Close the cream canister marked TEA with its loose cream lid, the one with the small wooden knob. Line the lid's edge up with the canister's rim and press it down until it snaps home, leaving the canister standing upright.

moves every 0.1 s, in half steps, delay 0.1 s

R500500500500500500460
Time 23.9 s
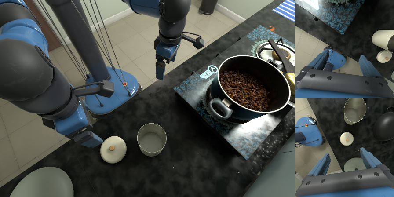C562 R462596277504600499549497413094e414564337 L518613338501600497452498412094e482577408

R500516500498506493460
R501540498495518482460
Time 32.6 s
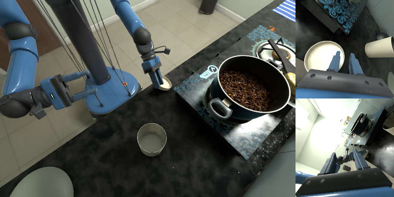C562 R456597314594497535524578443052e377596370 L515650342535569436454453424030e459599451

hold
hold
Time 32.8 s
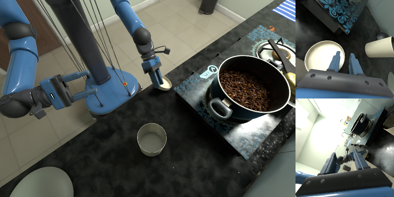C562 R456597314594497535524578443052e377596370 L514650342535569436454453424030e459599451

hold
hold
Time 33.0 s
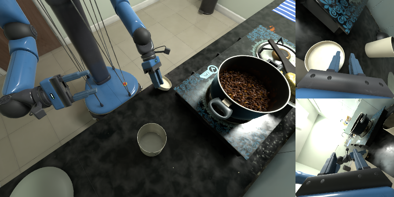C562 R456597314594497535524578443052e377596370 L515650342535569436454453424030e459599451

hold
hold
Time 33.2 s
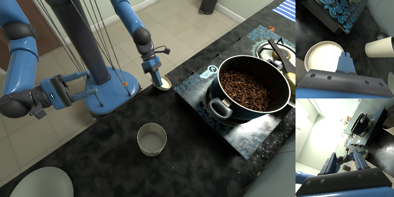C562 R456597314594497535524578443052e377596370 L515650342535569436454453424002e459599451

hold
L500494500
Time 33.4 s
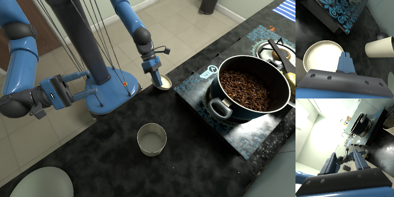C562 R456597314594497535524578443052e377596370 L515650342535569436454453424002e459599451

L500472500
L500446500
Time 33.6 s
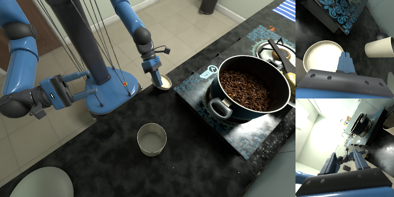C562 R456597314594497535524578443052e377596370 L515650342535569436454453424001e459599451

L500422500
L498406499
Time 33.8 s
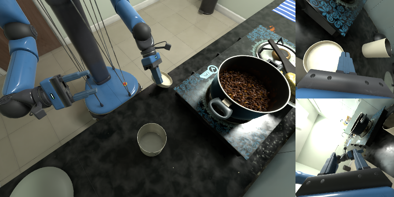C562 R456598314594497535524578443052e377596370 L515642342535569436454453424001e459599452

L494402498494498504500
L490408497488498513500
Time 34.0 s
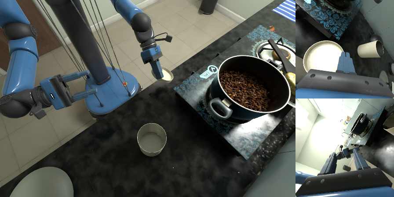C562 R456597314594497535524578443052e377596370 L514631342535569436455452425001e459599452

L483432495476496522500
L475456492465492531500
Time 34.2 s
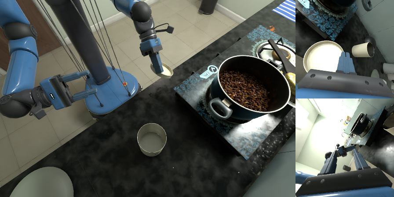C562 R456597314594497535524578443052e377596370 L513622342531566432459445427001e459599452

L473470493462490534500
L472470495463490537500
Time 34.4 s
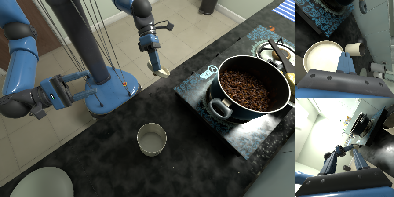C562 R456598314594497535524579443052e377596370 L510618341526559424469431435001e458599454

L472470495465490537500
L472470495465490537500
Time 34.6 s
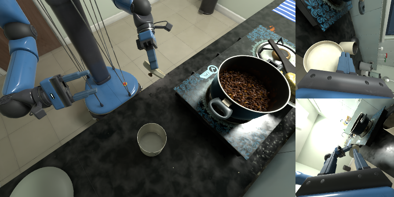C562 R456597314594497535524578443052e377596370 L507615340521552417482419445001e457600457

L472470495467490538500
L474470496468490540500
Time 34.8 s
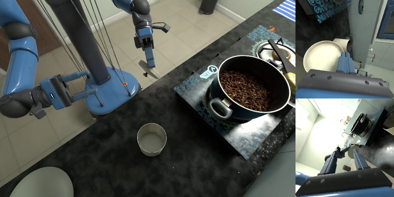C562 R456597314594497535524578443052e377596370 L504611340518543412496410456001e455600460

L476472496468490540500
L478472497468490540500
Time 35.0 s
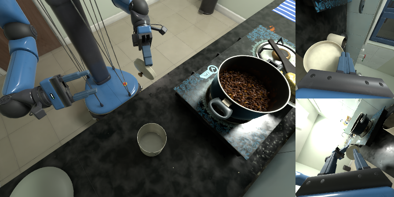C562 R456597314594497535524578443052e377596370 L501608339516534407512406467001e454600462

L476472496470490541500
L475472498472490541500
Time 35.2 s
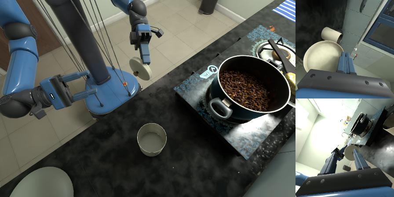C562 R456597314594497535524578443052e377596370 L499605339515525404528406480001e453600465

L477472499473490540500
L482474498476490536500
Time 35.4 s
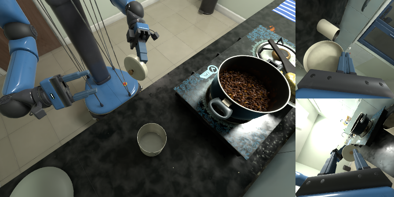C562 R456597314594497535524578443052e377596370 L496602338516517403543410491001e452600467

L484480497480494529500
L488486498484496522500
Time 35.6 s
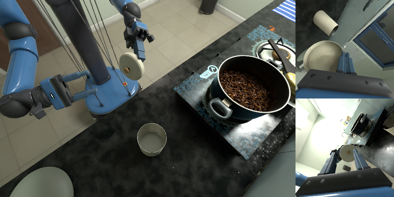C562 R456597314594497535524578443052e377596370 L494599338518510402554416501001e451600468

L494492500
hold
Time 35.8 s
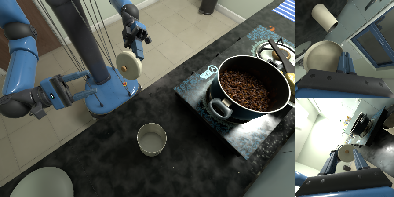C562 R456597314594497535524578443052e377596370 L493598338518507402560420506001e451599469

L499498502500500500500
hold
L500500500
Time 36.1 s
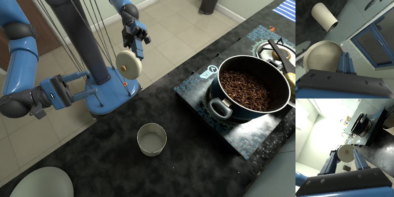C562 R456597314594497535524578443052e377596370 L493598338518507402560420506001e451599469

R504498501
R523496501
